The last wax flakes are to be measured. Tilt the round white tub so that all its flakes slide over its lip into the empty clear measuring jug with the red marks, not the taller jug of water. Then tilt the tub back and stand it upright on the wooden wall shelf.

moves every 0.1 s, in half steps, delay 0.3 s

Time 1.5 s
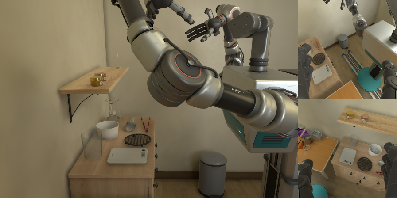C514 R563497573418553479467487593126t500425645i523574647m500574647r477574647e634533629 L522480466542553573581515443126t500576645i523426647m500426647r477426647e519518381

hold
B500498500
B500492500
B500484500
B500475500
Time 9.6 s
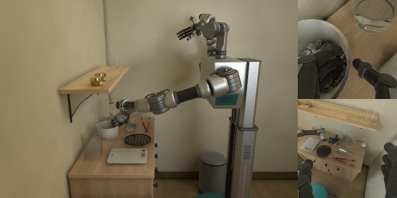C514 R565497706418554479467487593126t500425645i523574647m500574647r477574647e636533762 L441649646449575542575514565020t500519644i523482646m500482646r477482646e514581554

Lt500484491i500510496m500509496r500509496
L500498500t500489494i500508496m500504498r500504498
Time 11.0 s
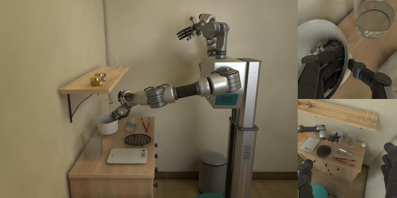C514 R565497706418554479467487593126t500425645i523574647m500574647r477574647e636533762 L441636646444573538574523564000t500507641i523488646m500492645r477492645e511573552

hold
L525484487
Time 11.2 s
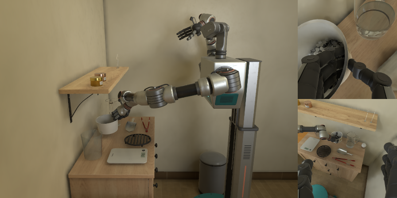C514 R565497706418554479467487593126t500425645i523574647m500574647r477574647e636533762 L441636646444573538574523564000t500507641i523488646m500492645r477492645e511572552

L550464472
L567450457
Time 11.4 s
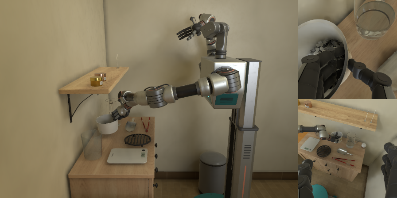C514 R565497706418554479467487593126t500425645i523574647m500574647r477574647e636533762 L441636646444573538574523564000t500507641i523488646m500492645r477492645e511572552

L574448445i500518492m500512495
L568454432506498499500
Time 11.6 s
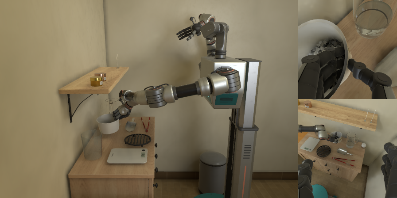C514 R564497706418554479467487593126t500425645i523574647m500574647r477574647e636533762 L445634644444573538574523564000t500507641i523488646m500492645r477492645e511572550

L554462425512494496500
L526472431522490490500
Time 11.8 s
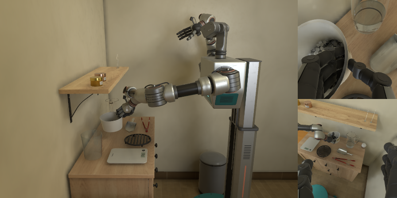C514 R565497706418553479467487593126t500425645i523574647m500574647r477574647e636533762 L452628639443573538573523564000t500507641i523488646m500492645r477492645e510568542

L498482442529488487500
L474486451533486488500
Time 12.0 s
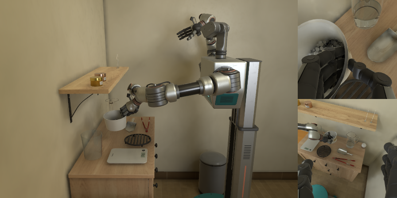C514 R565497706418553478467487593126t500425645i523574647m500574647r477574647e636533762 L459624631443572540573521565000t500507641i523488646m500492645r477492645e511565531

L462484460533486488500
L450480464533486488500
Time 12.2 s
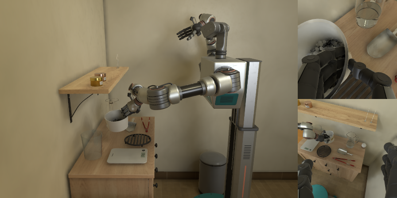C514 R565497706418553478467487593126t500425645i523574647m500574647r477574647e636533762 L461621624444570544570512570000t500507641i523489646m500493645r477492645e513565521

L440474465532486490500
L432460462531486491500
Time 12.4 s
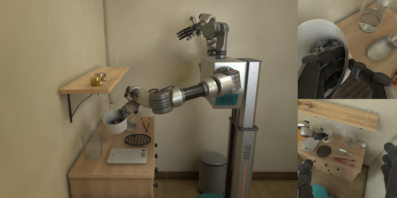C514 R565497706418553479467487593126t500425645i523574647m500574647r477574647e636533762 L457620619445567550567499574000t500507641i523489646m500493645r477493645e516567514

L428448460531488491500
L440444453526490493500
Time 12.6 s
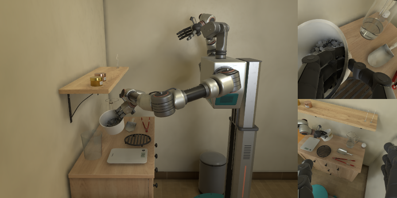C514 R565497706418553479467487593126t500425645i523574647m500574647r477574647e636533762 L452617616446563555562486577000t500507641i523489646m500493645r477492645e518569510

L458448446519494496500
L477458450520498498500
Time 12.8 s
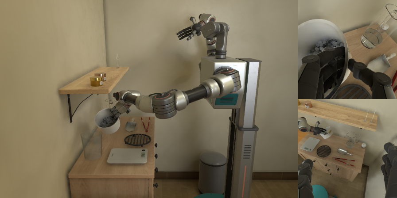C514 R565497706418554479467487593126t500425645i523574647m500574647r477574647e636533762 L444612612445559560558475578000t500507641i523489646m500493645r477492645e519570507

L489470458523500498500
L493476465524500496500
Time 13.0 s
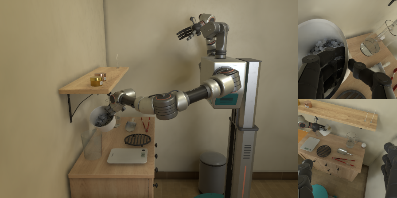C514 R565497706418554479467487593126t500425645i523574647m500574647r477574647e636533762 L438606607445555563554466577000t500507641i523489646m500493645r477492645e520571505

L494480468522500495500
L495484474519500496500
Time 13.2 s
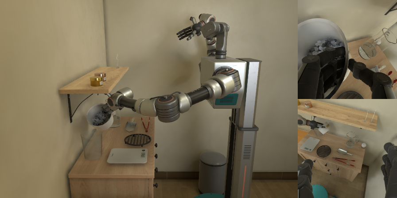C514 R565497706418553479467487593126t500425645i523574647m500574647r477574647e636533762 L436602601446551567554460574000t500507641i523489646m500493645r477492645e522572502

L497488479515500498500
L497492489509500501500
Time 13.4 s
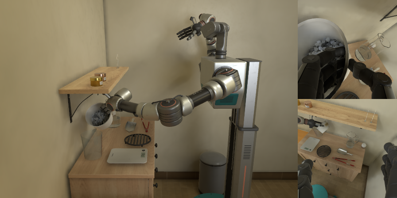C514 R565497706418554479467487593126t500425645i523574647m500574647r477574647e636533762 L435599598447546571553452570000t500507641i523489646m500493645r477492645e525576499

hold
hold
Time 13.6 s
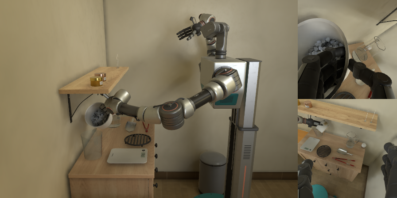C514 R565497706418554479467487593126t500425645i523574647m500574647r477574647e636533762 L434598595447542574552447567000t500507641i523489646m500493645r477492645e527579498

hold
hold
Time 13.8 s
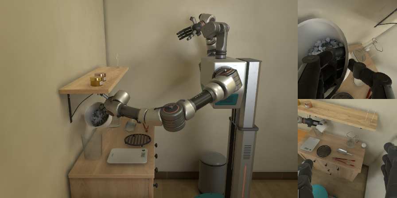C514 R565497706418554479467487593126t500425645i523574647m500574647r477574647e636533762 L434597594447540575552445566000t500507641i523489645m500493645r477492645e528581497

Lt500480488m500512493
hold
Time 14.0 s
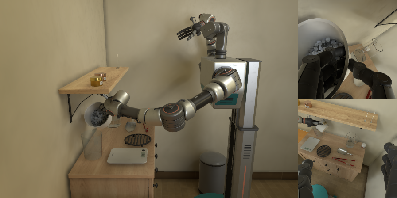C514 R565497706418554479467487593126t500425645i523574647m500574647r477574647e636533762 L434597594447540575552445566000t500507641i523489645m500493645r477492645e528581497

hold
hold
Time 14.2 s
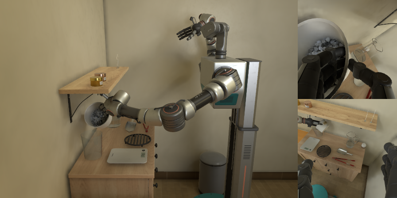C514 R565497706418554479467487593126t500425645i523574647m500574647r477574647e636533762 L434597594447540575552445566000t500507641i523489645m500493645r477492645e528581497

hold
hold
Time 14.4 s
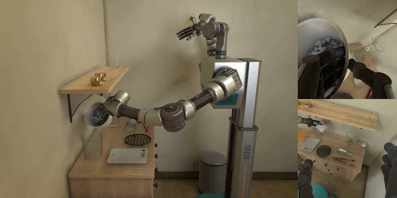C514 R565497706418554479467487593126t500425645i523574647m500574647r477574647e636533762 L434597594447540575552445566000t500507641i523489645m500493645r477492645e528581497

hold
hold
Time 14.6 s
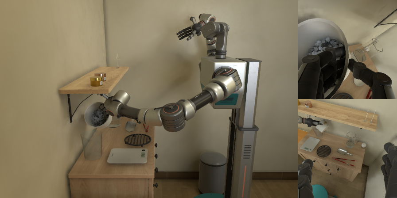C514 R565497706418554479467487593126t500425645i523574647m500574647r477574647e636533762 L434597594447540575552445566000t500507641i523489645m500492645r477492645e528581497

L501500498
L500498496506500499500
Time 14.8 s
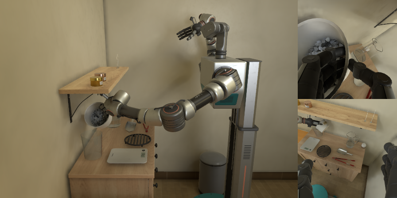C514 R565497706418554479467487593126t500425645i523574647m500574647r477574647e636533762 L434597594447540575552445566000t500507641i523489645m500492645r477492645e528581497

L501496491508502498500
L499494490508502498500
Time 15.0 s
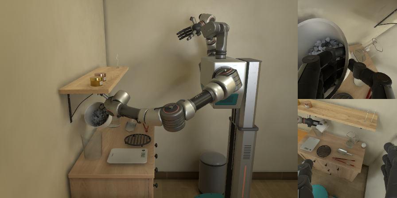C514 R565497706418554479467487593126t500425645i523574647m500574647r477574647e636533762 L434597594447540575552445566000t500507641i523489645m500492645r477492645e528581497

L497494489510500499500
L499496490510500499500
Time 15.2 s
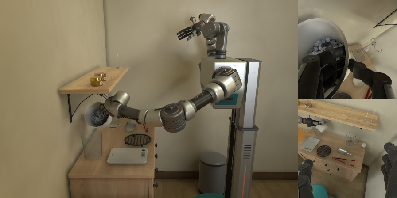C514 R565497706418554479467487593126t500425645i523574647m500574647r477574647e636533762 L434597593448539576551443564000t500507641i523489645m500492645r477492645e528582497

L499494490510500499500
L497494489508500498500
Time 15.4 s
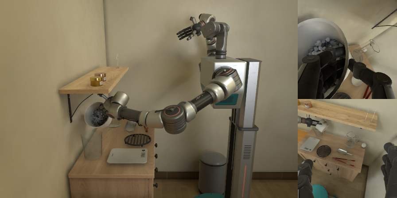C514 R565497706418554479467487593126t500425645i523574647m500574647r477574647e636533762 L434596592449537577551441562000t500507641i523489645m500492645r477492645e529584497

L497496489508500498500
L499496490510500499500
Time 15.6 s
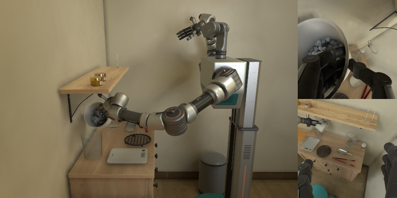C514 R565497706418554479467487593126t500425645i523574647m500574647r477574647e636533762 L434596591449534579551438560000t500507641i523489645m500492645r477492645e530586497

L499496490510500499500
L497496489508502498500
